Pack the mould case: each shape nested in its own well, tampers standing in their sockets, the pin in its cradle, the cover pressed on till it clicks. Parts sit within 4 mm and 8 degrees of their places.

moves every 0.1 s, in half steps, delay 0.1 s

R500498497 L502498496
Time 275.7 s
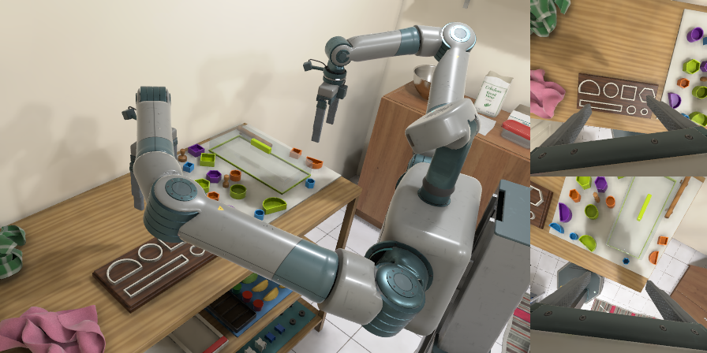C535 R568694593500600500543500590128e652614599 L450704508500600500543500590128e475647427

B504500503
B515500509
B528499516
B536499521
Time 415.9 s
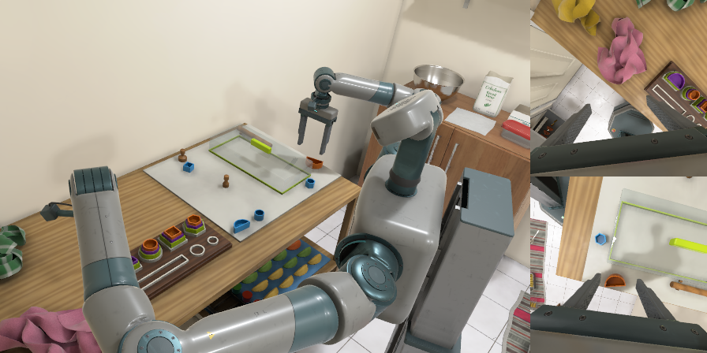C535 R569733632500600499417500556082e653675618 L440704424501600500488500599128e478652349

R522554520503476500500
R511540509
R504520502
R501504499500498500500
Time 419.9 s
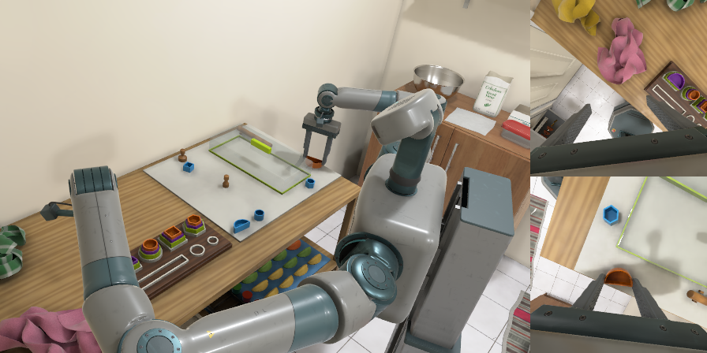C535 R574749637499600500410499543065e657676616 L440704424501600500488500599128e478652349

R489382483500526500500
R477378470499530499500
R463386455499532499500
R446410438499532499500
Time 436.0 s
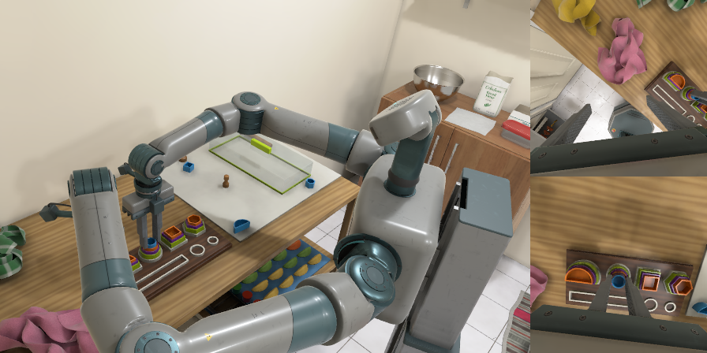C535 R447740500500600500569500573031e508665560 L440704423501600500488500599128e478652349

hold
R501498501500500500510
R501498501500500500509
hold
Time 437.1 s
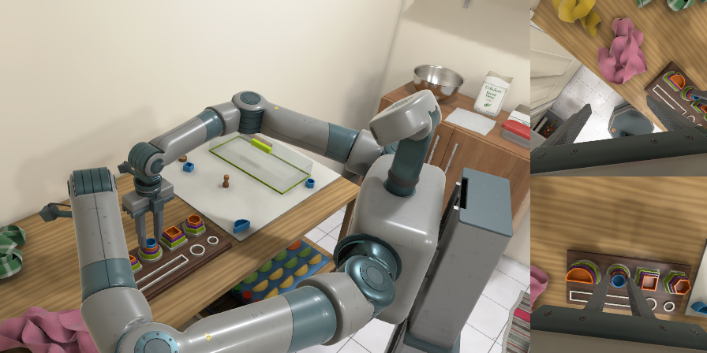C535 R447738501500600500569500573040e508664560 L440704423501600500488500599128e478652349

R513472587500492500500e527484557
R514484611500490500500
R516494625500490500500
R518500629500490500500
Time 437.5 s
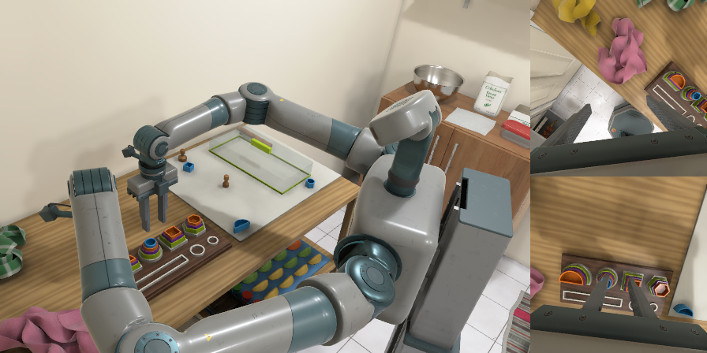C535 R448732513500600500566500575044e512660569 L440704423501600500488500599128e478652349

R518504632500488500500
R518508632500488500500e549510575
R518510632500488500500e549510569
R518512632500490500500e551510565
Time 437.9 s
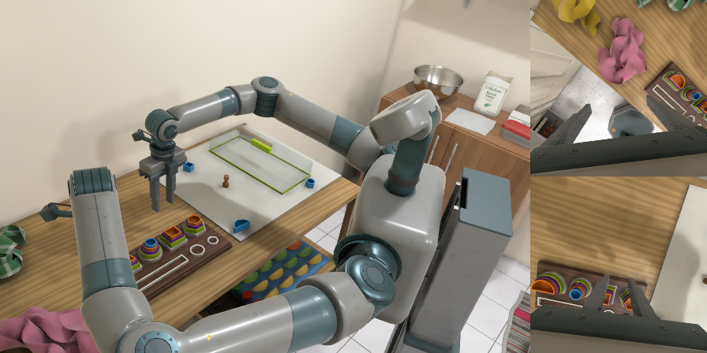C535 R451733535500600500560500580044e521662584 L440704423501600500488500599128e478652349

R518512632500490500500e548516559
R516512631500490500500e544514552
R516514631501488499500e544512546
R516514631503488500500
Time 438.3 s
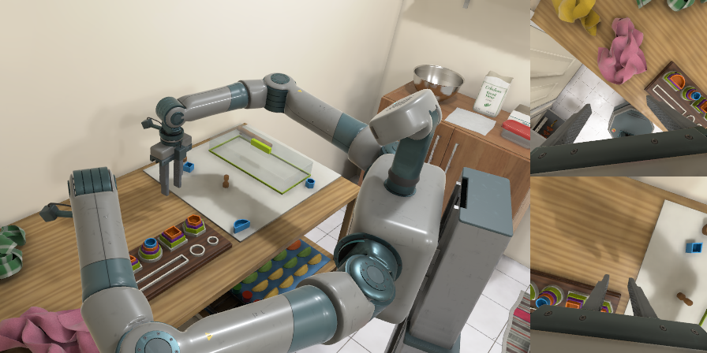C535 R453735557500600499555501583044e530663595 L440704423501600500488500599128e478652349

R518516632501488501500
R518514632500490500500
R518514632500490500500
R518514629500490500500
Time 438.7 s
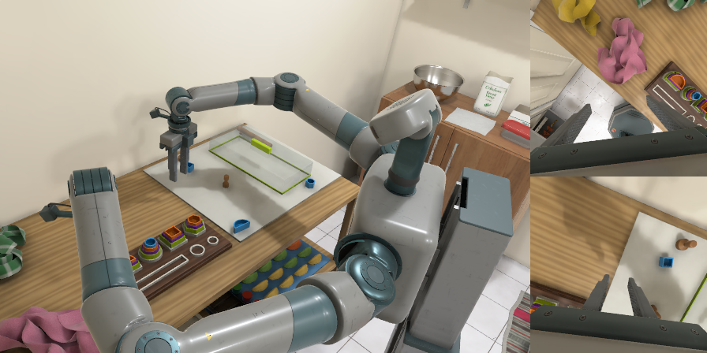C535 R456738579500600500549500587044e538666603 L440704423501600500488500599128e478652349

R516514625501488501500e522512520
R517514619501488501500e521510516
R514512599503490500500
R512510577503494500500
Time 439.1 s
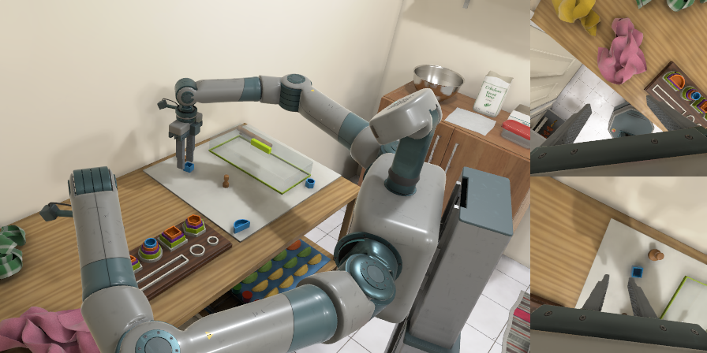C535 R458741601500600499543501590044e544668608 L440704423501600500488500599128e478652349

R507506545
R505502523501498501500
hold
hold
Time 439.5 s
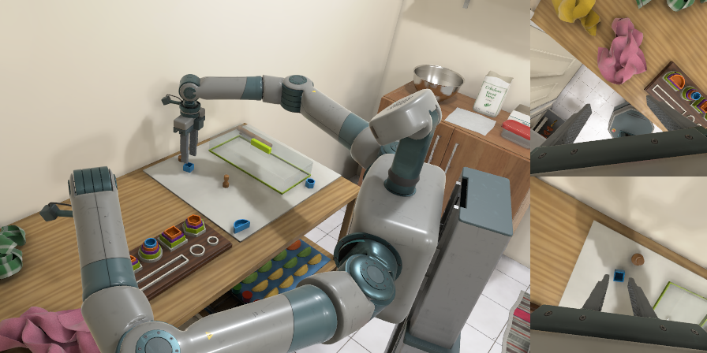C535 R460743611500600500541500591044e545669609 L440704423501600500488500599128e478652349

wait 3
R501498499
R500498497
hold
hold
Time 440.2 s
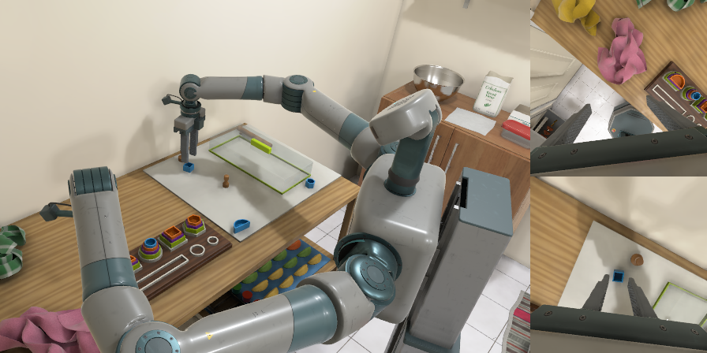C535 R460742611499600500540500592044e546669609 L440704423501600500488500599128e478652349

hold
R503510500
R503520500
R503530500
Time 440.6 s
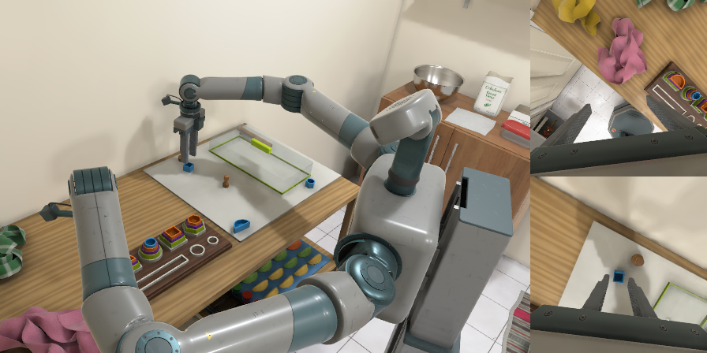C535 R460743611500600500540500592044e545670609 L440704423501600500488500599128e478652349

R501530499
R501528499
R501524499
R503516500
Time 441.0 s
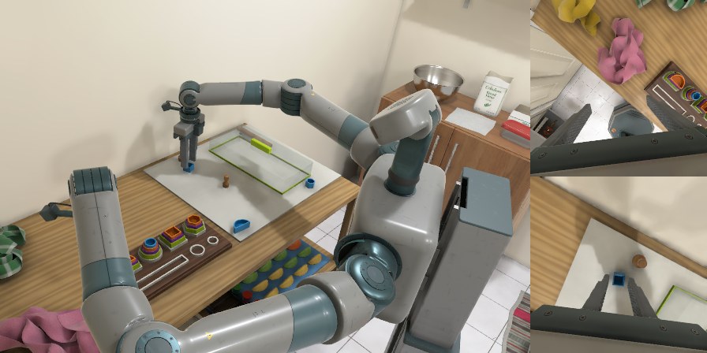C535 R459749611500600500540500592044e545673609 L440704423501600500488500599128e478652349

R503508500
R503504500
hold
R503500500500500500460
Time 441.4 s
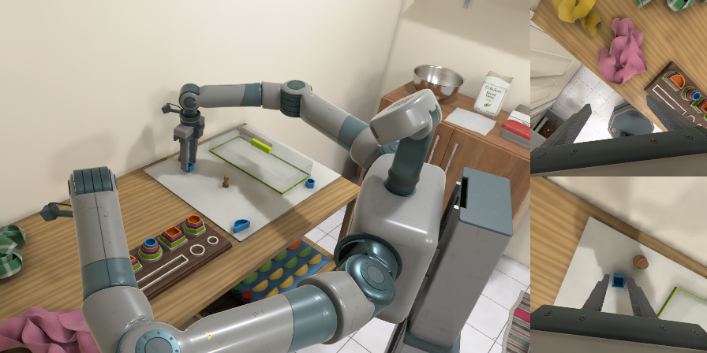C535 R460751611500600500540500592044e545674609 L440704423501600500488500599128e478652349

R501498499500500500460
R501498499500500500472
hold
hold
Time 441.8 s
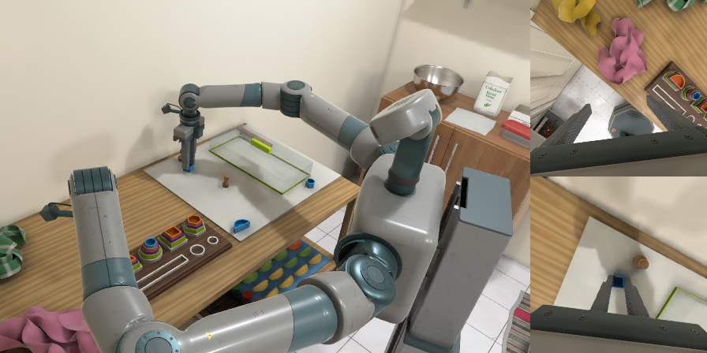C535 R459751611500600500540500592027e545674608 L440704423501600500488500599128e478652349

R503498500
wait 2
R503476494
R503456483500502500500
R503442453500506500500e492464494
R504446422500510500500
R503454393500512500500
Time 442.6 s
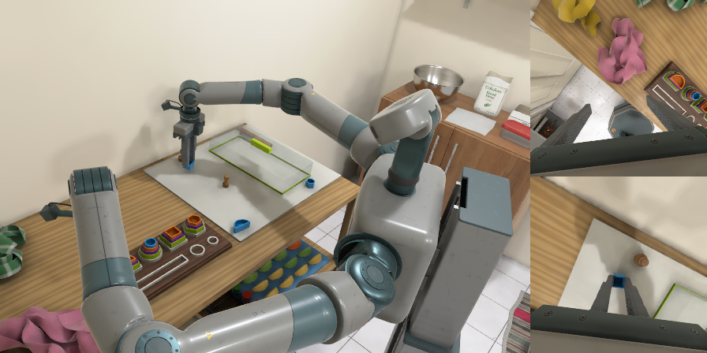C535 R460745609499600500541500591027e545671609 L440704423501600500488500599128e478652349

R502462374499512499500
R504468364499512499500
R504474361499512499500e464482471
R504478361499514499500
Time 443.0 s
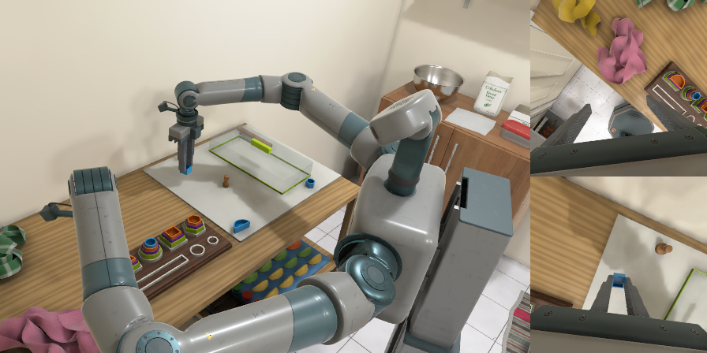C535 R459739589500600501548500588027e543666607 L440704423501600500488500599128e478652349

R504480361497514500500
R505482360497512500500
R505482360499512501500e450488453
R505484360500512500500e446486446
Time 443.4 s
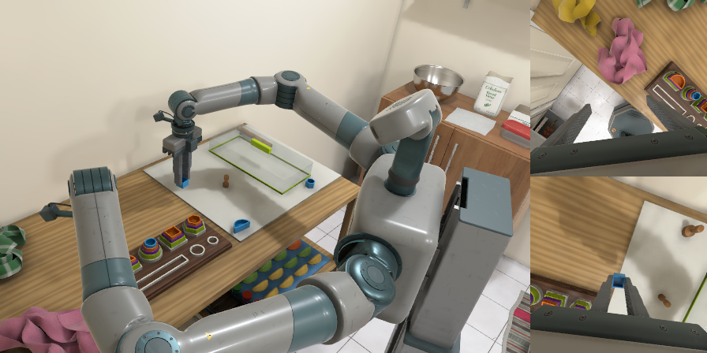C535 R460735565500600500555500584027e537664602 L440704423501600500488500599128e478652349

R504484361500512500500e442488439
R504488361499512499500e444488435
R504490361497512500500
R505492366499512501500
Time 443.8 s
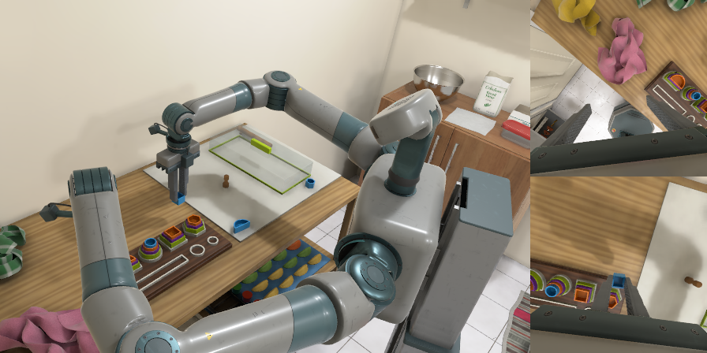C535 R460733541500600501561499580027e528661592 L440704423501600500488500599128e478652349

R505496374499512501500
R504504400499510501500
R503512428497508500500
R504512460
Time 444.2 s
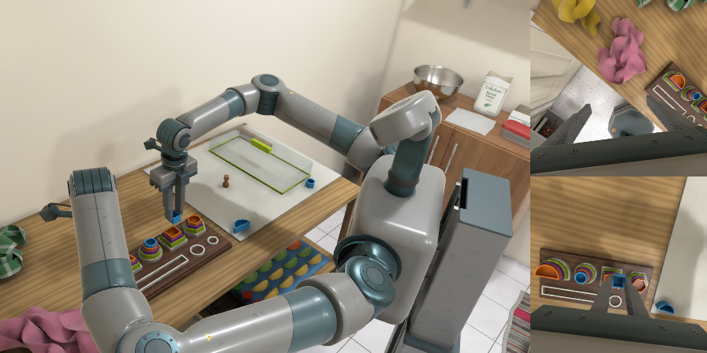C535 R460733519500600501566500575027e519660581 L440704423501600500488500599128e478652349

R503506483500504500500
R503500497500502500500
hold
hold
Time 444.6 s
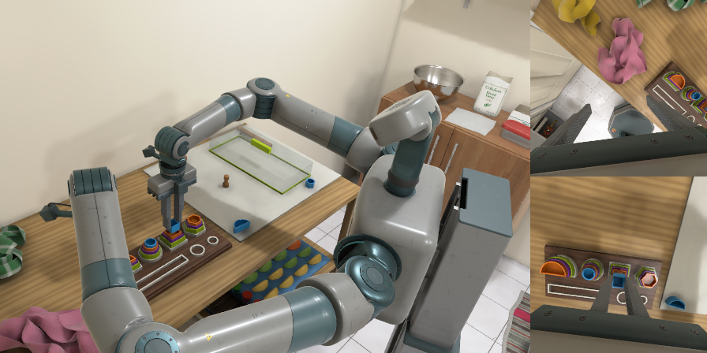C535 R460734514500600500568500573027e517661577 L440704423501600500488500599128e478652349

hold
hold
R503500503
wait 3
R504502502
R504506502500498500500
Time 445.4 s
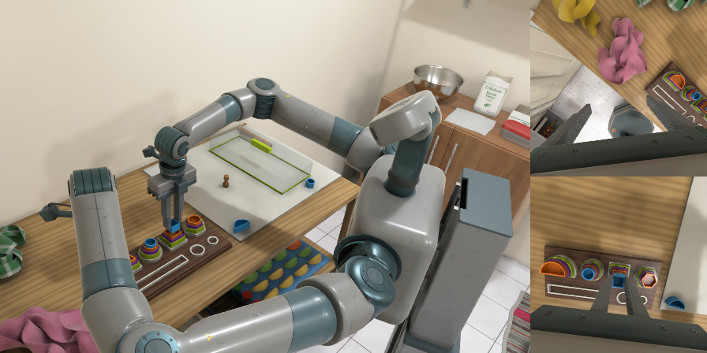C535 R460734514500600500568500573027e517661578 L440704423501600500488500599128e478652349

R503510503
R501512501
R501516501
R503518500
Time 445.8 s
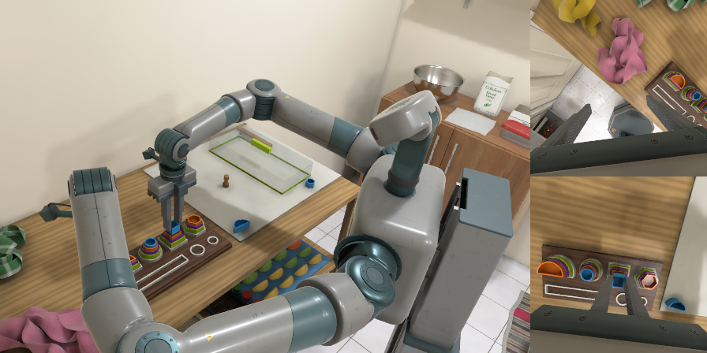C535 R460737515500600500567500574027e517662578 L440704423501600500488500599128e478652349

R503518500
R503516500e497506497
R503514500
R503510503
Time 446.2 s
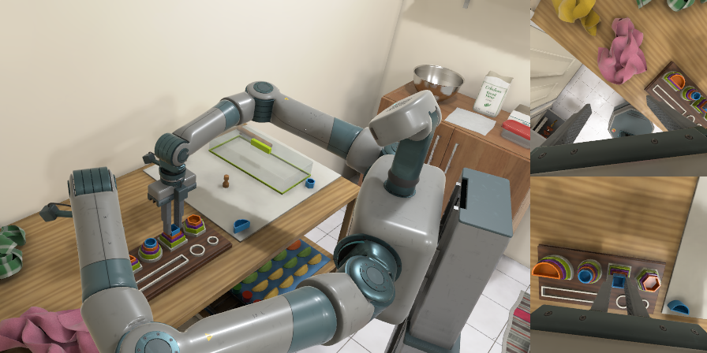C535 R460740515500600500567500574027e517664578 L440704423501600500488500599128e478652349

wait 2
R503500500
hold
R503500500
hold
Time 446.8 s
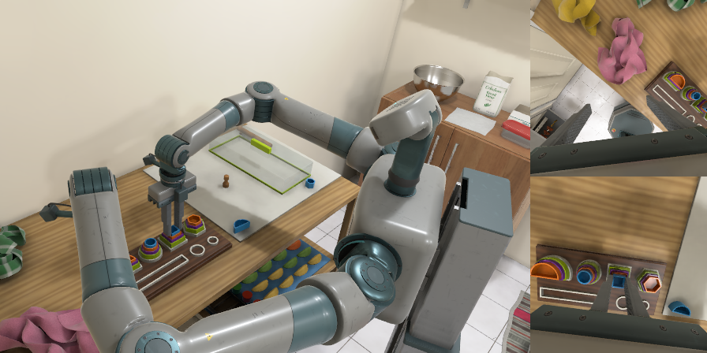C535 R460741515500600500567500574027e517664578 L440704423501600500488500599128e478652349

R503500500500500500510
R503500500500500500509
hold
hold
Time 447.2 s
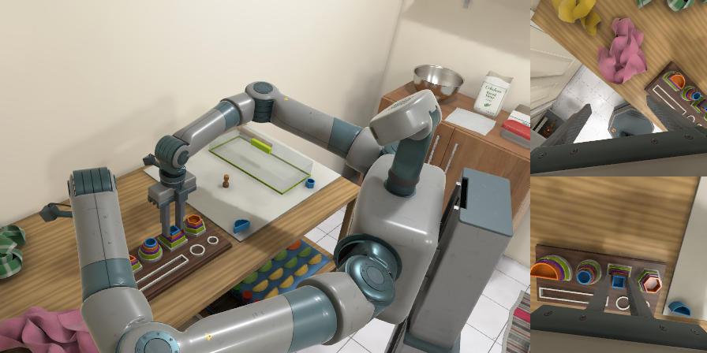C535 R460741515500600500567500574036e516664578 L440704423501600500488500599128e478652349

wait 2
R504476502
R508456506
R526446522
R548452539500502500510
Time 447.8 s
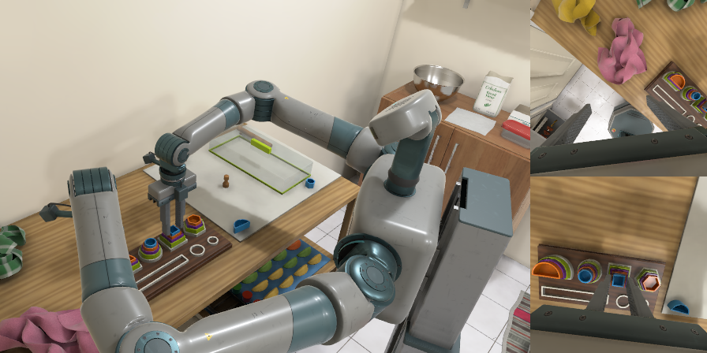C535 R460738515500600500567500574036e517662578 L440704423501600500488500599128e478652349

R575464561
R594472576500504500500e570480585
R604480586500504500500e584482594
R608484588499506499500
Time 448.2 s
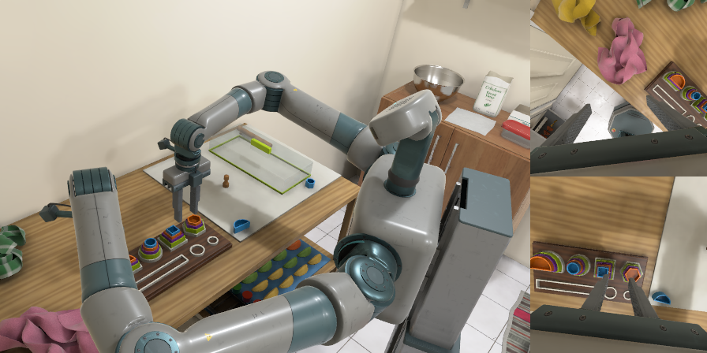C535 R470731523499600500568500573046e525658589 L440704423501600500488500599128e478652349

R609488586
R609492586500506497500
R609494589
R611496591501506499500
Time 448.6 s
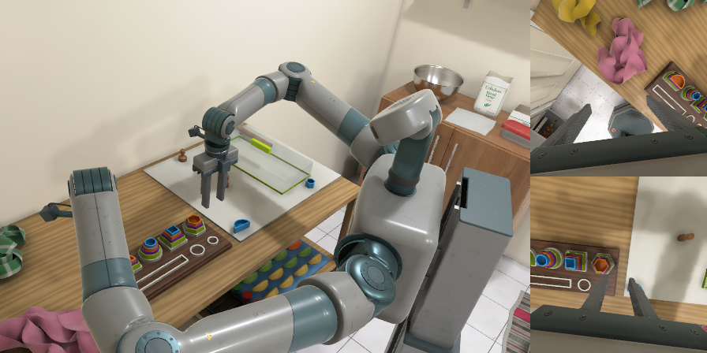C535 R488729538499600500570501571046e542657605 L440704423501600500488500599128e478652349

R611496591
R611498588499504499500e628506566
R611498588499504499500
R611500588500506497500
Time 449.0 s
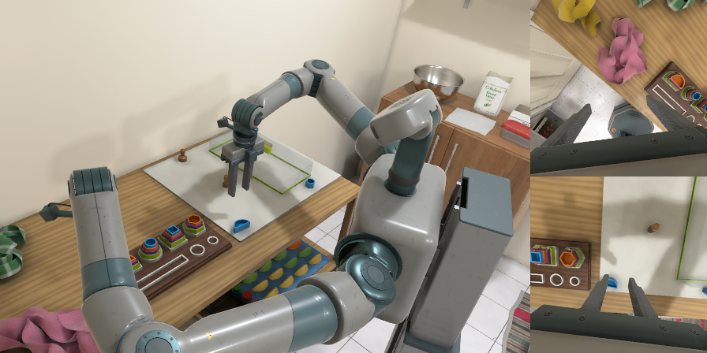C535 R507729553499600500572501569046e563658618 L440704423501600500488500599128e478652349

R608500588
R608500588501506499500
R608500588501506499500
R609502586
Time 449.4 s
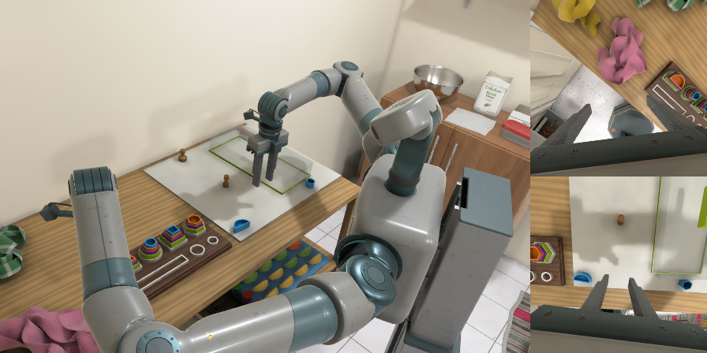C535 R525729568499600500574501567046e588661626 L440704423501600500488500599128e478652349

R609504586501504499500
R609504586501504499500
R608506588500506497500
R607510586500506497500
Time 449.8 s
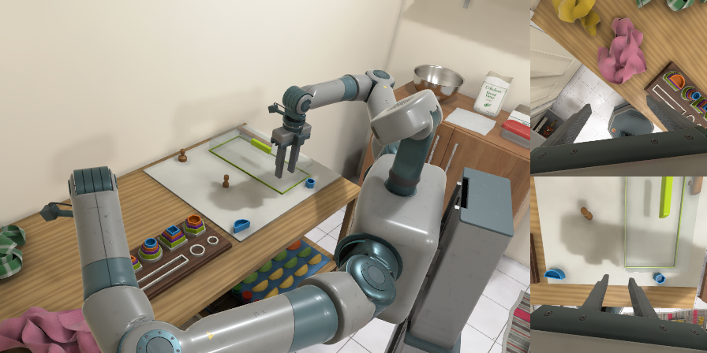C535 R544730583499600500576501565046e616667628 L440704424501600500488500599128e478652349

R604514583501506499500
R596520575
R576530560501504499500
R553540541501504499500
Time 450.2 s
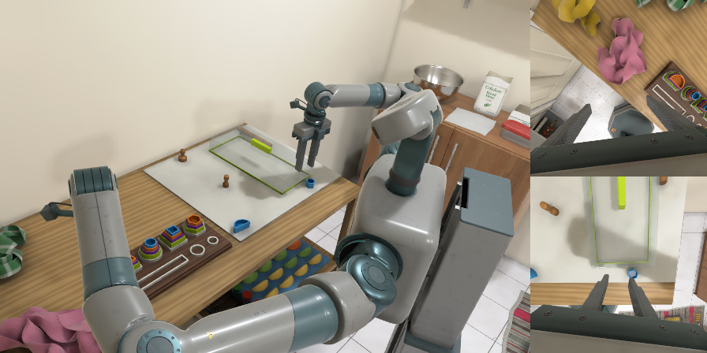C535 R561732597499600500578501562046e642673623 L440704424501600500488500599128e478652349

R529550522
R514554509
R504540502
R501520499
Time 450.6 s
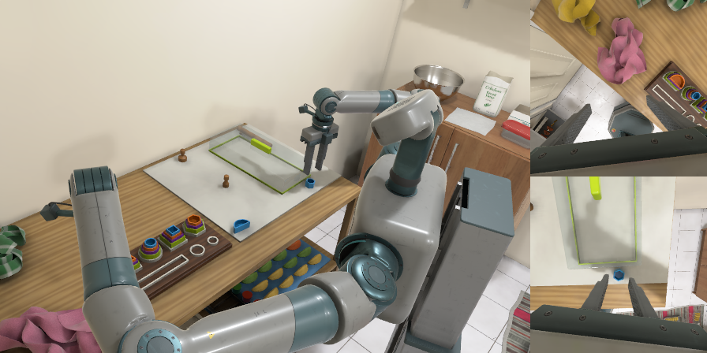C535 R568740603500600500579500561046e651676619 L440704424501600500488500599128e478652349

hold
hold
hold
hold
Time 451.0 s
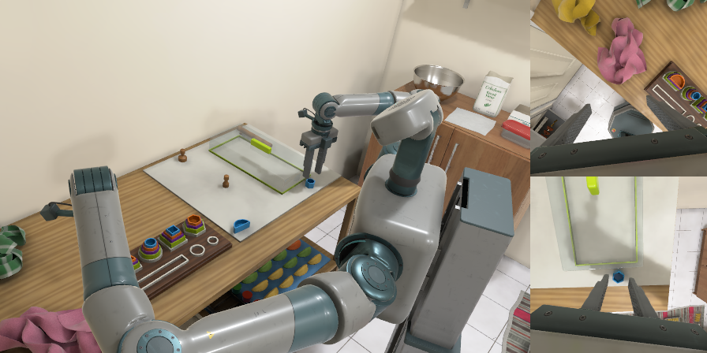C535 R568743603500600500579500561046e651676619 L440704424501600500488500599128e478652349

hold
R500498497
R499498496
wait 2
R501498499
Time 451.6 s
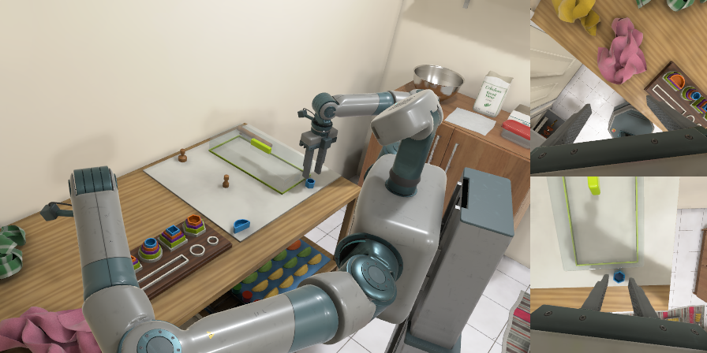C535 R568743602500600500579500561046e651675619 L440704424501600500488500599128e478652349

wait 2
R503510500
R503520500
R504530499
R504530499
